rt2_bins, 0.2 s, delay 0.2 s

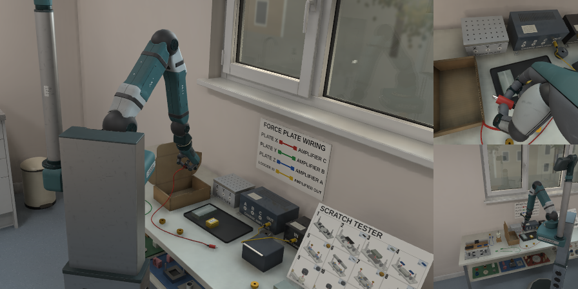R 439 -151 231, 31 47 -83, 9 -88 -47, 2, tips 18 34 106, 18 57 108, 6 45 63. Base. Camera -1268 -473 1012, 93 10 -36, 13 -99 6

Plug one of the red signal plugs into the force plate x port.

0 139 114 114 137 125 101 255 128 128 128 128 128 128 128 128 128 128 128 128
